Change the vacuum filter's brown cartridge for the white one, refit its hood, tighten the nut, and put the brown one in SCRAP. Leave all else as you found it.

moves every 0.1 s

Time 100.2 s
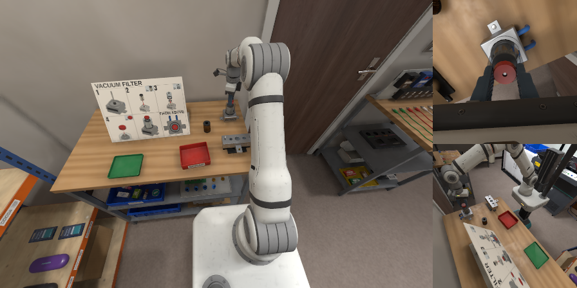C552 R522633427500600500540500592031e527542339

R500500500500560500500
R500500500500560500500
R500500500500556499510
R500500500500536499500
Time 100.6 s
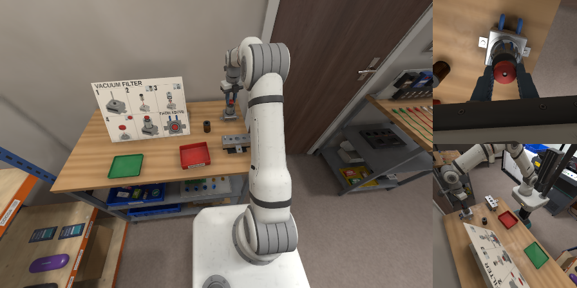C552 R522633427500600500595500533031e527542339

hold
hold
hold
hold
R500500500500475500500
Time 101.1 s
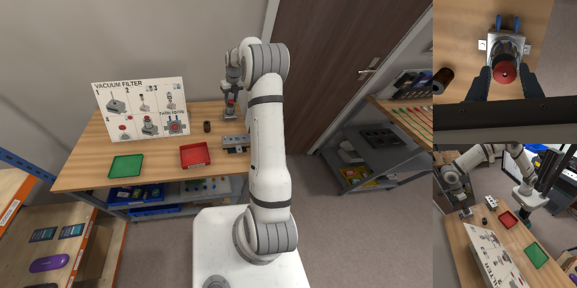C552 R522633427500600500596500528041e527542339

R500499500500450501500
R500499500500441501500
R500500500500440500500
R500500500500440500500
